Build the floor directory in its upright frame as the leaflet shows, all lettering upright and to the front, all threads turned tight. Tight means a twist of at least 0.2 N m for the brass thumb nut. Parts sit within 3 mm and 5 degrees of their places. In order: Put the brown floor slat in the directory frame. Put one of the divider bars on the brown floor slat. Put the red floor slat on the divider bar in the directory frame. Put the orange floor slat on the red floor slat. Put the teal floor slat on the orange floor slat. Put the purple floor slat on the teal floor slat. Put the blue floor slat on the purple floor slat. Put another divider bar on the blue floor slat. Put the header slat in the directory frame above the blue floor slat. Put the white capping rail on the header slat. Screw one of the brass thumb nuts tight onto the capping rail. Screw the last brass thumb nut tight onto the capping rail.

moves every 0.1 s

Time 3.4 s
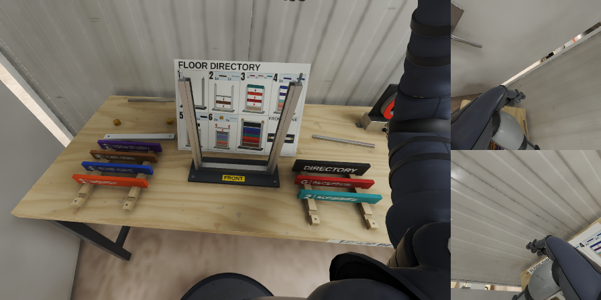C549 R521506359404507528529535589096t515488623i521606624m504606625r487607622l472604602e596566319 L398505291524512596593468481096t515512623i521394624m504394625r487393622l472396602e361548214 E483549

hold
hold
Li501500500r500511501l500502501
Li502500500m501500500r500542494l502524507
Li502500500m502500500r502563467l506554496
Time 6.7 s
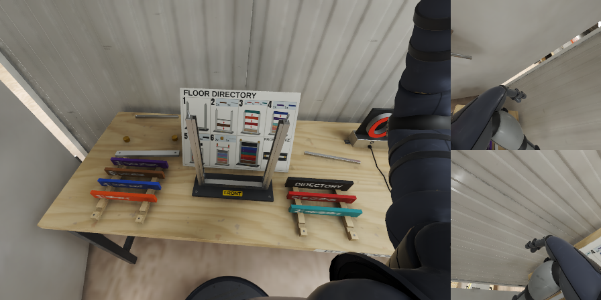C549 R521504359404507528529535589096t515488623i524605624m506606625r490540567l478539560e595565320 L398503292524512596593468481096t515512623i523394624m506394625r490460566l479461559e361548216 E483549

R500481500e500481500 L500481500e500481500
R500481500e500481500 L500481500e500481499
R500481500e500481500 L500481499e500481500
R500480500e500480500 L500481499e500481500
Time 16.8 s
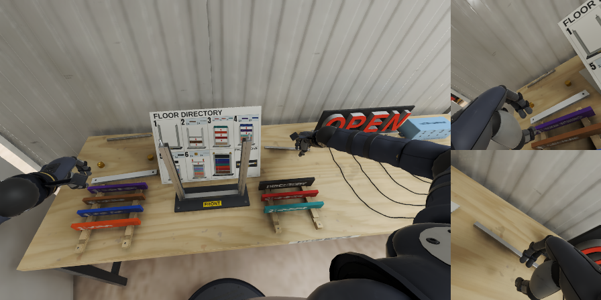C549 R583661387500600500508500600026t515526624i524567625m506567625r490540566l479539560e614575300 L391626328495598520525521405022t515472624i523435625m506435625r490460566l479461559e362560228 E483549

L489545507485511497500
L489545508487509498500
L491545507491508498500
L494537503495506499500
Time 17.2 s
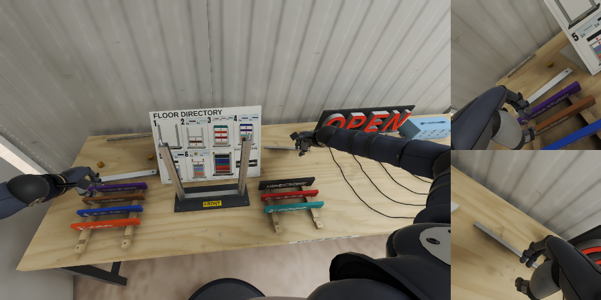C549 R583661387500600500508500600026t515526624i524567625m506567625r490540566l479539560e614574300 L387646330500600502512502401022t515472624i523435625m506435625r490460566l479461559e364561238 E483549

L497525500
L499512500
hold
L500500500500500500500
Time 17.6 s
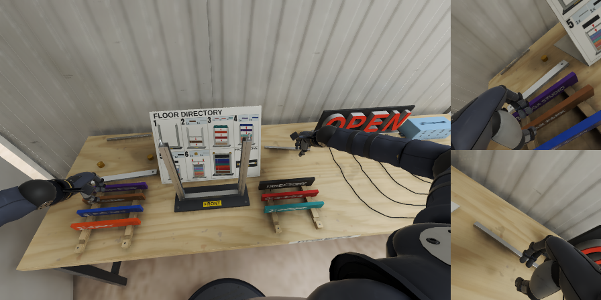C549 R583661387500600500508500600026t515526624i524567625m506567625r490540566l479539560e614574300 L386653330500600500509500400022t515472624i523435625m506435625r490460566l479461559e365564241 E483549

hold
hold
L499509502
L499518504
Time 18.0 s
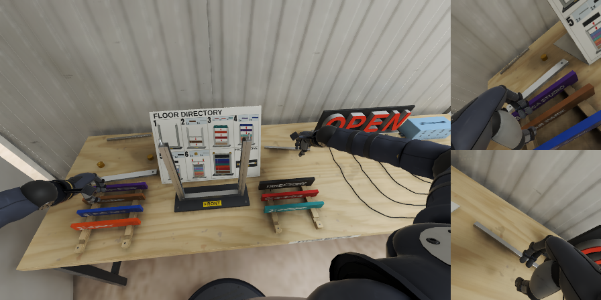C549 R583661387500600500508500600026t515526624i524567625m506567625r490540566l479539560e614574300 L386656331500600500509500400022t515472624i523435625m506435625r490460566l479461559e365565242 E483549

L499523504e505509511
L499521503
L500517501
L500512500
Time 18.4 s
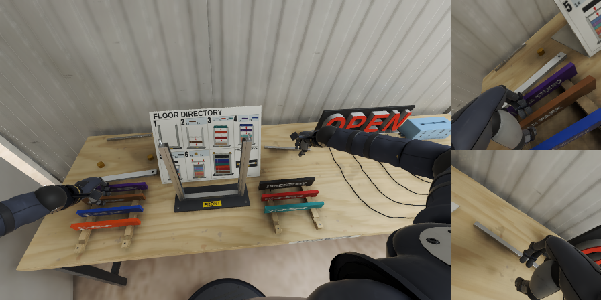C549 R583661387500600500508500600026t515526624i524567625m506567625r490540566l479539560e614574300 L386664332500600500509500400022t515472624i523435625m506435625r490460566l479461559e367569245 E483549

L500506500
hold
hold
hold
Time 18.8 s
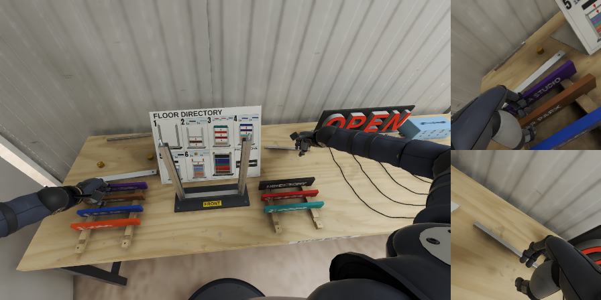C549 R583661387500600500508500600026t515526624i524567625m506567625r490540566l479539560e614574300 L386665332500600500509500400022t515472624i523435625m506435625r490460566l479461559e367570246 E483549

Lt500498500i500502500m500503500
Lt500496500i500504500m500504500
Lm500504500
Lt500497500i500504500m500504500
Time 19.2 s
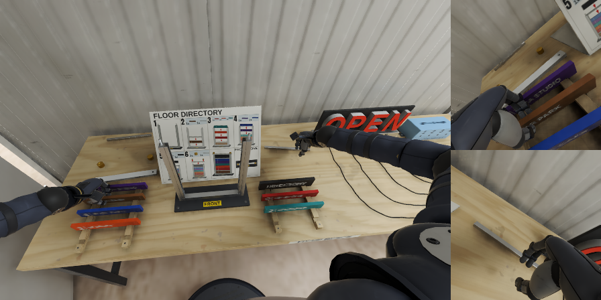C549 R583661387500600500508500600026t515526624i524567625m506567625r490540566l479539560e614574300 L386665332500600500509500400014t515468624i523439625m506439625r490460566l479461559e367570246 E483549

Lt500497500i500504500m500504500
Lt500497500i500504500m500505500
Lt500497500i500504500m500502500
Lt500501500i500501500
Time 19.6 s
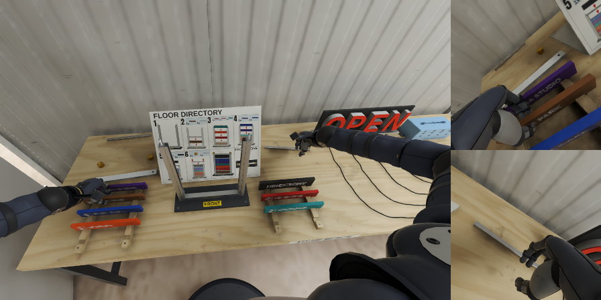C549 R583661387500600500508500600026t515526624i524567625m506567625r490540566l479539560e614574300 L386665332500600500509500400010t515467624i524442626m507442626r490460566l479461559e367570246 E483549

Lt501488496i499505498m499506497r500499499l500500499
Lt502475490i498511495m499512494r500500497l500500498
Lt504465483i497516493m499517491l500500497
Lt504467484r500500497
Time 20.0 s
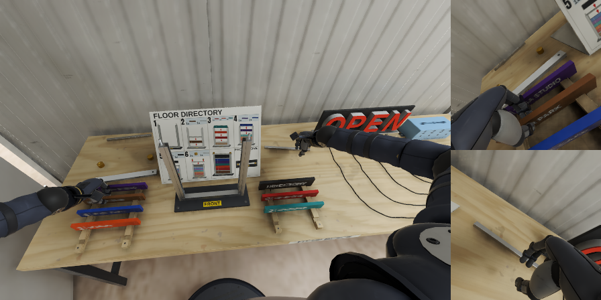C549 R583661387500600500508500600026t515526624i524567625m506567625r490540566l479539560e614574300 L386665332500600500509500400006t516464624i524443625m509444625r490460563l479461557e367570246 E483549

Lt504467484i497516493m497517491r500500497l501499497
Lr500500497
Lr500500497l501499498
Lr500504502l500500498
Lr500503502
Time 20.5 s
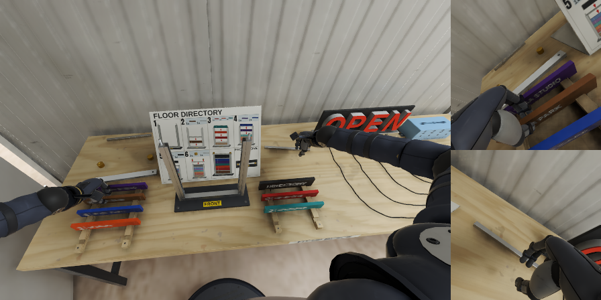C549 R583661387500600500508500600026t515526624i524567625m506567625r490540566l479539560e614574300 L386665332500600500509500400006t516464624i525444625m508443625r491461560l479460554e367570246 E483549

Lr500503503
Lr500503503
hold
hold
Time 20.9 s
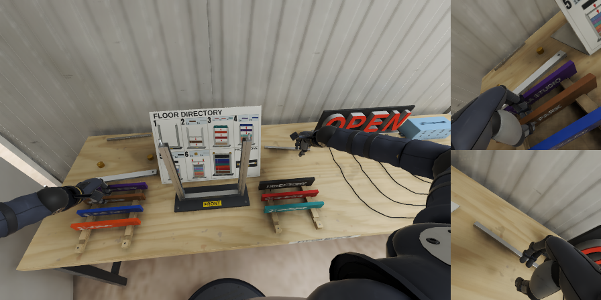C549 R583661387500600500508500600026t515526624i524567625m506567625r490540566l479539560e614574300 L386665332500600500509500400006t516464624i525444625m508443625r491466565l479460553e367570246 E483549

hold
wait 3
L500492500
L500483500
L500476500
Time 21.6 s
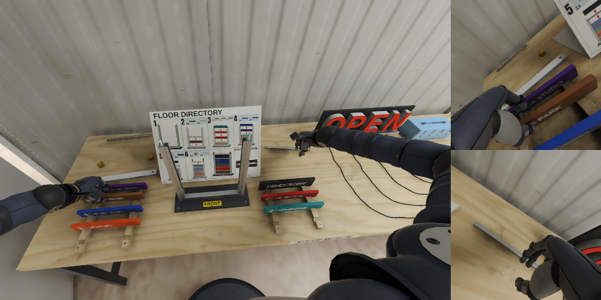C549 R583661387500600500508500600026t515526624i524567625m506567625r490540566l479539560e615574300 L386660332500600500509500400006t516464624i525444625m508443625r491466565l479460553e367568245 E483549

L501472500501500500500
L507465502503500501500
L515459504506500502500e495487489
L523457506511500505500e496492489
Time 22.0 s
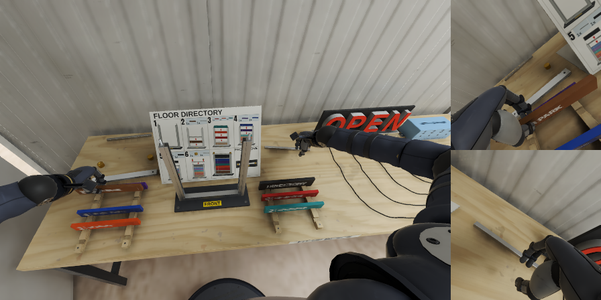C549 R583661387500600500508500600026t515526624i524567625m506567625r490540566l479539560e615574300 L390645333497600507509507401006t516464624i525444625m508443625r491466565l479460553e365563240 E483549

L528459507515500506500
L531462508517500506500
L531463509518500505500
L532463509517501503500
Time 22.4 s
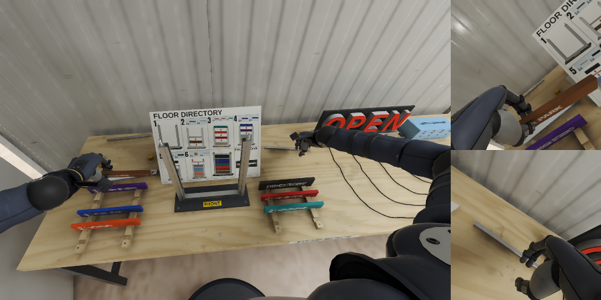C549 R583661387500600500508500600026t515526624i524567625m506567625r490540566l479539560e614574300 L401630337489595528508529405006t516464624i525444625m508443625r491466565l479460553e364565237 E483549

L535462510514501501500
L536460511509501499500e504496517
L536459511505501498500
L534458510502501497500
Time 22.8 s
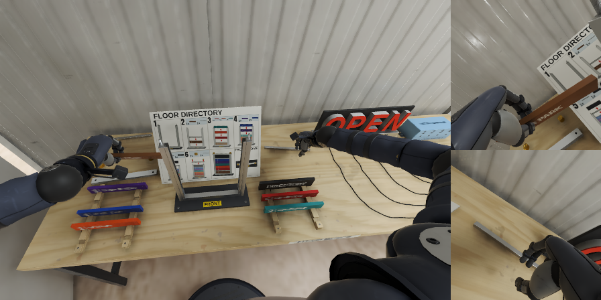C549 R583661387500600500508500600026t515526624i524567625m506567625r490540566l479539560e614574300 L417611343491590543507543410006t516464624i525444625m508443625r491466565l479460553e365564243 E483549

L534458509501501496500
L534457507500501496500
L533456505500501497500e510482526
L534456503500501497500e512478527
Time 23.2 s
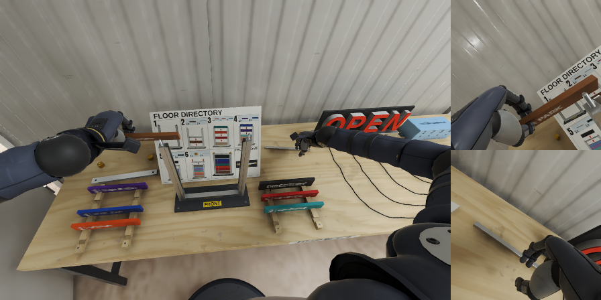C549 R583661387500600500508500600026t515526624i524567625m506567625r490540566l479539560e614574300 L430595345495590543508543410006t516464624i525444625m508443625r491466565l479460553e369558253 E483549

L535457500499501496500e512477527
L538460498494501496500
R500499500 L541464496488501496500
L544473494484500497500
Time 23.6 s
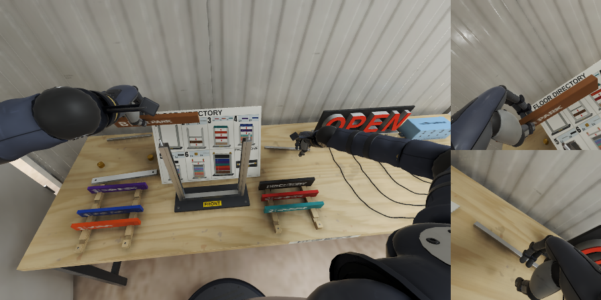C549 R583661387500600500508500600026t515526624i524567625m506567625r490540566l479539560e614574300 L446579344501594535509535407006t516464624i525444625m508443625r491466565l479460553e376548266 E483549

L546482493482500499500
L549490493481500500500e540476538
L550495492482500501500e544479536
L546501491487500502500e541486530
